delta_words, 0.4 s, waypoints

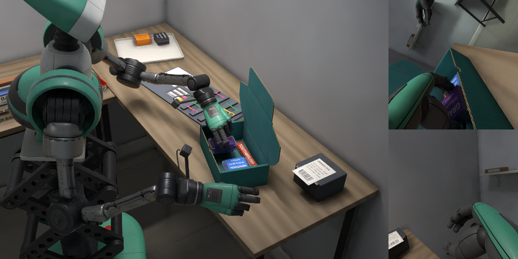R 145 926 932, 68 58 44, 71 -40 -57, 24, tips 15 27 124, 24 66 125, 6 66 125, -10 41 66, -22 39 59. L 99 1060 1313, 37 93 -9, -23 19 96, 49, tips 14 -12 125, 24 -76 125, 6 -77 125, -10 -43 56, -22 -42 51. Base. Camera 1120, 0 61 80, 100 0 0

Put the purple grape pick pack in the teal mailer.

R open 1t500500501i500500500m500500500r500499500l500500500 L right 12 down 26 away 2 tipaway 0 close 15t501485499i500507499m500508498r500500500l501500500 B500500500
